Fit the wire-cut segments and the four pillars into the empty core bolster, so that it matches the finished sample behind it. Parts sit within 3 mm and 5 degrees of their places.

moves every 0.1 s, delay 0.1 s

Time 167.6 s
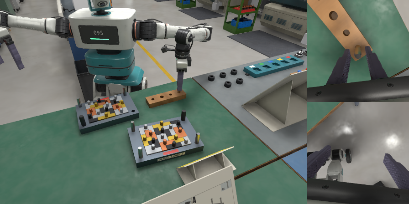C539 R332611457500600500408499539128e300575517 L534648459500600500509500600028e571599522

hold
hold
L500498500
L500491500
L499482499e502492496
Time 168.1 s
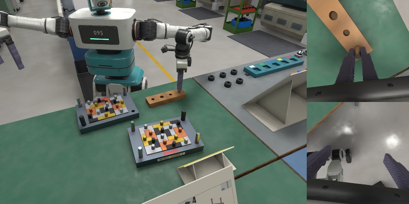C539 R332611457500600500408499539128e300575517 L534648460500600500509500600015e571599521

L496477498
L490476494
L476480484
L462485475
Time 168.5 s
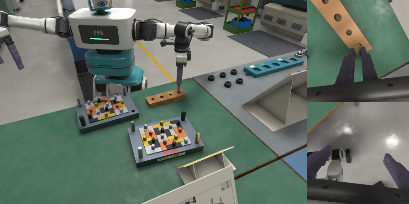C539 R332611457500600500408499539128e300575517 L530638457500600500509500600015e572594512

L453489470
L450492468
L450496468
L450498468e477480445
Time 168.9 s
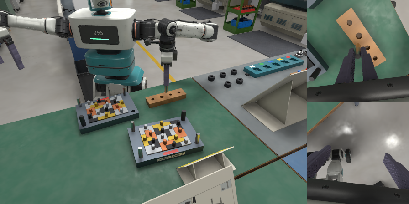C539 R332611457499600500408499539128e300575517 L513634446501600501509499600015e569587490

L450500468499500501500e472481449
L450501467e467485451
L452505468e465489456
L456508471
